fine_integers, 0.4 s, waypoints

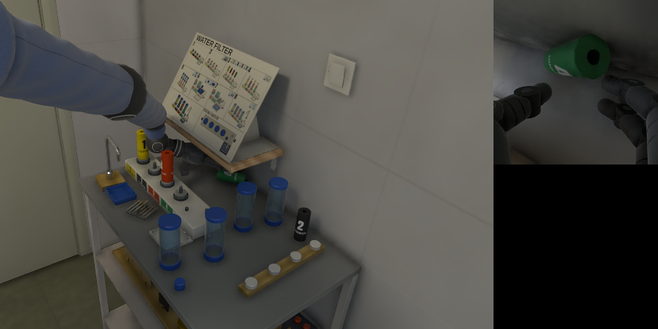R 1058 -227 57, 53 -76 -38, 73 63 -25, 56, tips 0 -40 177, 15 38 178, -15 38 178. Base. Camera -124 -708 814, 81 28 -51, 37 -92 8
105791,-22700,5712,6899,19283,-8021,5551,0,-3979,17673,1517,3822,17818,-1517,3824,17837,0,0,0

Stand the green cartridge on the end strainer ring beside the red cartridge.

104733,-23371,5469,9277,18394,-7471,5592,0,-4003,17677,1517,3841,17817,-1517,3844,17837,-1,-10,-5
